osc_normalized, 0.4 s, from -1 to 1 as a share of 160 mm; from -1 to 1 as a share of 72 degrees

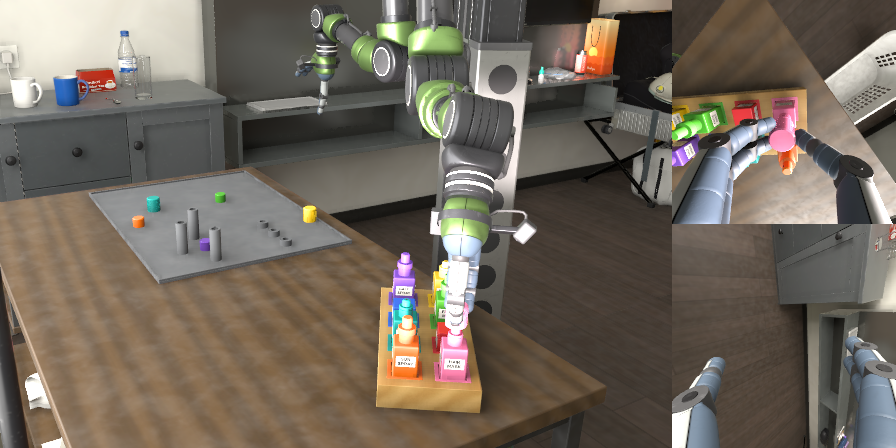R 225 -538 156, 26 -58 -77, 31 -71 63, 126, tips 0 -75 146, 12 74 147, -12 74 147. L 161 809 135, -1 -4 -100, 37 93 -4, 19, tips 0 18 145, 12 -17 147, -12 -18 147. Base. Camera 430 1627 574, -12 -92 -36, -99 12 2

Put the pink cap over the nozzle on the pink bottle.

[0.000, 0.000, 0.000, 0.000, 0.000, 0.000, -1.00, 0.000, 0.000, 0.000, 0.000, 0.000, 0.000, 0.000, 0.000, 0.000, 0.003, -0.003, -0.091, 0.000, 0.000, 0.000, 0.94, 0.000, 0.000, 0.000, 0.000, 0.000, 0.000, 0.000, 0.000, 0.000, 0.000, 0.000, 0.000]
